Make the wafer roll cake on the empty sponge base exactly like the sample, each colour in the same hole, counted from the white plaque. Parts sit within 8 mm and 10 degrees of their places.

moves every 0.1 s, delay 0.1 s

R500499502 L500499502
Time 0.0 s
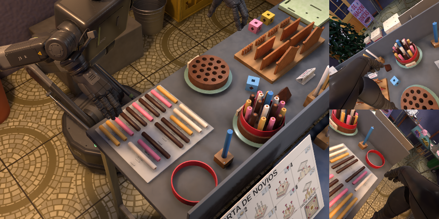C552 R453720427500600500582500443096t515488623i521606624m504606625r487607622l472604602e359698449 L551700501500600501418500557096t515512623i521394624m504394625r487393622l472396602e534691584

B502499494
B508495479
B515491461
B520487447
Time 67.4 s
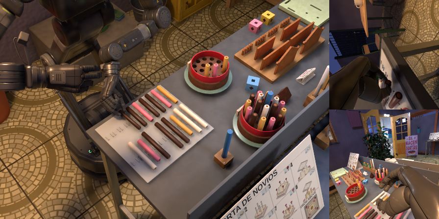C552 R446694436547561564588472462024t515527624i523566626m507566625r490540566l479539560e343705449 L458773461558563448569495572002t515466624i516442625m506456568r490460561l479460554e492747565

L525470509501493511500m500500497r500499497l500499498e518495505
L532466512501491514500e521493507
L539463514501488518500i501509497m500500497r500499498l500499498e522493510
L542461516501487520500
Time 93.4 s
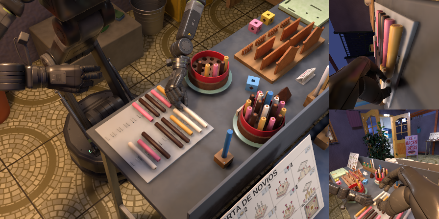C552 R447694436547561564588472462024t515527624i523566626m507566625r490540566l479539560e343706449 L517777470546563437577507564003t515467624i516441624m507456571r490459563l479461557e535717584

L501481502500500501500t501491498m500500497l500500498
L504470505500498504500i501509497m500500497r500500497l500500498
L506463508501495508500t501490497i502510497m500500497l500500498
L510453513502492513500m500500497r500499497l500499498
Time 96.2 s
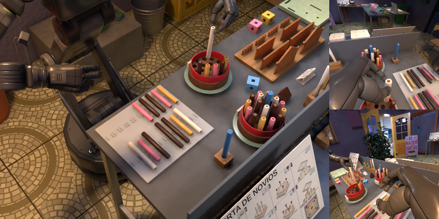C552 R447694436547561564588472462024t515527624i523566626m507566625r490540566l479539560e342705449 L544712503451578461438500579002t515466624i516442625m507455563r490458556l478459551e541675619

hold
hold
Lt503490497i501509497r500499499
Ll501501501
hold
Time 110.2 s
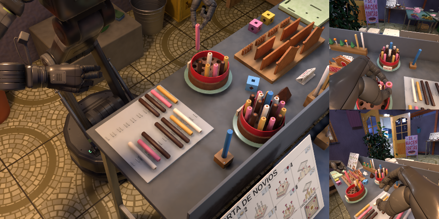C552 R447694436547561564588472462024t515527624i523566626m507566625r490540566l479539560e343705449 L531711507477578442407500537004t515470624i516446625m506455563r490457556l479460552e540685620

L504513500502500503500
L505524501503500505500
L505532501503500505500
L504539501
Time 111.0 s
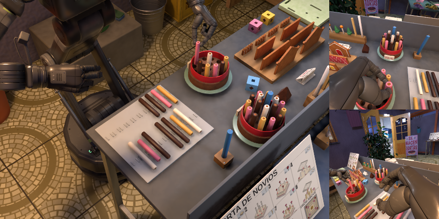C552 R447694436547561564588472462024t515527624i523566626m507566625r490540566l479539560e342705449 L533733507471578445407492537004t515470624i516446625m506455563r490457556l479460552e539691621

L498520500
L499515500
L499512500e500502498
L500510500
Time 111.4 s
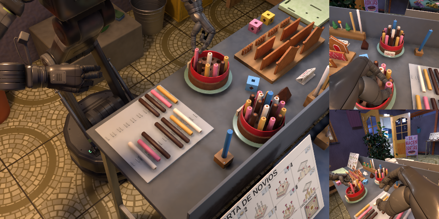C552 R447694436547561564588472462024t515527624i523566626m507566625r490540566l479539560e343705449 L532741507471578445407492537004t515470624i516446625m506455563r490457556l479460552e538695621

L500509501
L500511501
L500513501
L500514500
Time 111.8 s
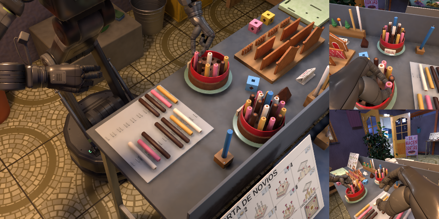C552 R447694436547561564588472462024t515527624i523566626m507566625r490540566l479539560e342705449 L532745507471578445407492537004t515470624i516446625m506455563r490457556l479460552e538696620

L500514500
L500509500
hold
hold
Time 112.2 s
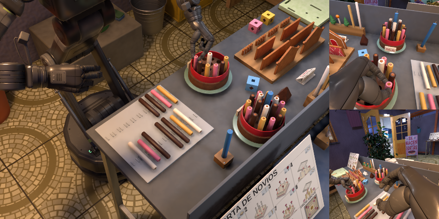C552 R447694436547561564588472462024t515527624i523566626m507566625r490540566l479539560e342705450 L532749507471578445407492537004t515470624i516446625m506455563r490457556l479460552e537698620

hold
Lt501494498i501505498l500500501
Lt500499500i500501500l500500501
L500498500t500501500i500499500l501500500
Lt500502500i500499500l501500500
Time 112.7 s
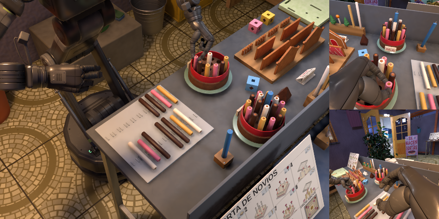C552 R447694436547561564588472462024t515527624i523566626m507566625r490540566l479539560e342705449 L532749507471578445407492537006t515471624i516445626m506455563r490457556l478460553e537698620

Lt500502500i500498500
L500498501t500502500i500498500
L500492501t500504500i499491500m500502503r500502503l500500502
L500486500500500499500t500503500m500503505r500501503l500500503
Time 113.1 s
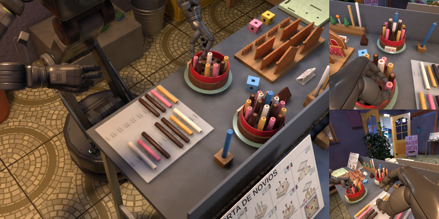C552 R447694436547561564588472462024t515527624i523566626m507566625r490540566l479539560e342705449 L532749507471578445407492537009t515473624i516443626m506455563r490457556l479460552e537698620

L498485499500503496500t500501500m500501507r500502507l500501503
L495489498501506493500t500497500m500500505r500500504l500500502
L491494497501511488500m500500504r500501503l500500502
L487497495501514484500m500500502r500500502l501500502
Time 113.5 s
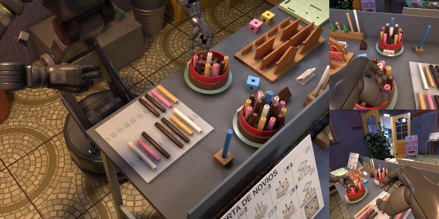C552 R447694436547561564588472462024t515527624i523566626m507566625r490540566l479539560e342705449 L531744507474581447409497541013t515474624i515434626m507457570r490459562l478461556e538696620

L485500494501517481500m500500502r500500502
L484502494502519479500m500500502r500500502l501500502
L482503494502520478500r500500502
L482504494502520477500m500499502l500500502e502504493
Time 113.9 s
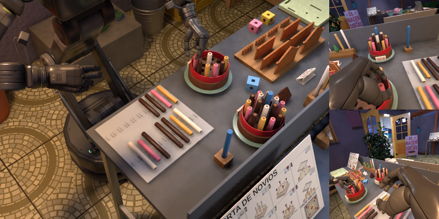C552 R447694436547561564588472462024t515527624i523566626m507566625r490540566l479539560e342705449 L526745505484587453423518561011t515472624i515434626m507458572r490459564l479461558e538698618

L482506494501520477500r500501501e502504493
L483507494501520478500r500501501
L482508495501520478500
L482508495502520478500
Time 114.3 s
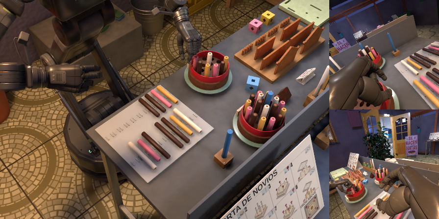C552 R447694436547561564588472462024t515527624i523566626m507566625r490540566l479539560e343706449 L519747503499590457450537579012t515472624i515434626m507457574r490460566l478461560e538700615

L482510495502520478500
L482511494502520478500
L483513495501520477500
L483513495501520478500
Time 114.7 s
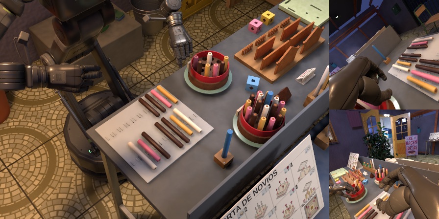C552 R447694436547561564588472462024t515527624i523566626m507566625r490540566l479539560e343706449 L513751501515589458485544588012t515472624i515434626m507457574r490460566l478461560e538703612

L483514496502520478500
L483514496502520478500
L483515496502520478500e502503486
L484516496501519478500e503502485
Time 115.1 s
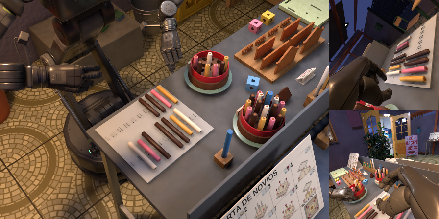C552 R447694436547561564588472462024t515527624i523566626m507566625r490540566l479539560e342706449 L507757499529583453522542588012t515472624i515434626m507457574r490460566l478461560e539705608

L484517495501520478500e503502483
L484519496502520477500
L484518496502520478500
L484518497502519479500
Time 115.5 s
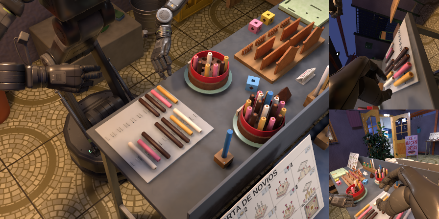C552 R447694436547561564588472462024t515527624i523566626m507566625r490540566l479539560e343706449 L502762497539575447552530580012t515472624i515434626m507457574r490460566l478461560e539706602

L486517497501517481500
L488516497501514484500
L492514498501510489500
L495511499501507493500
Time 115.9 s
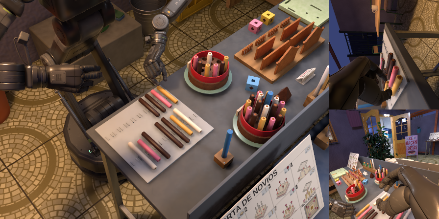C552 R447694436547561564588472462024t515527624i523566626m507566625r490540566l479539560e343706449 L496770495544564438575511565012t515472624i515434626m507457574r490460566l478461560e540708596

L498507500
hold
L501500501500500500500
hold
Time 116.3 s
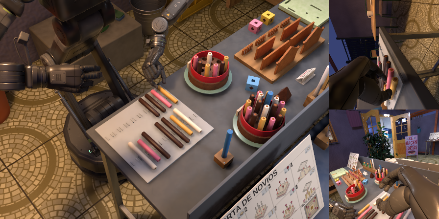C552 R447694436547561564588472462024t515527624i523566626m507566625r490540566l479539560e343706449 L495772494544563436579507561012t515472624i515434626m507457574r490460566l478461560e539709594

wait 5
L501504501
L501508501
L500511501
L500510501
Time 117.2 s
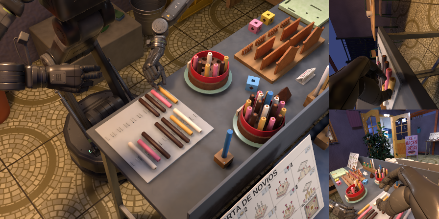C552 R447694436547561564588472462024t515527624i523566626m507566625r490540566l479539560e343706449 L495774495544563436579507561012t515472624i515434626m507457574r490460566l478461560e539710594

L500507501
L500503501
hold
hold
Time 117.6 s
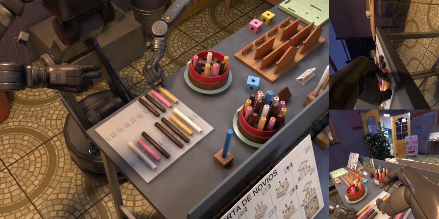C552 R447694436547561564588472462024t515527624i523566626m507566625r490540566l479539560e343706449 L495777495544563436579507561012t515472624i515434626m507457574r490460566l478461560e538712594

hold
Lt500495500i500506500
L500500500
Li500506500
L501501501500499500500t500496500i500501500
L501500501t500498500i500504499
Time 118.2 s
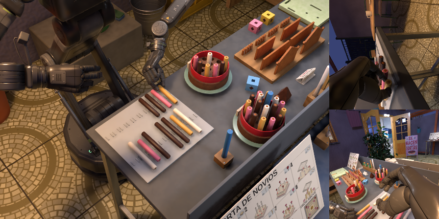C552 R447694436547561564588472462024t515527624i523566626m507566625r490540566l479539560e343706449 L495777495544563436579507561006t515469624i515439626m507457574r490460566l478461560e538712594

Lt501495498i501508497m500500498r500500498l501500498
Lt501497499i501508498m500500497r500500497
Lt501495498i501508498m500500497l501500497
Lt501494499m500500497r500500497
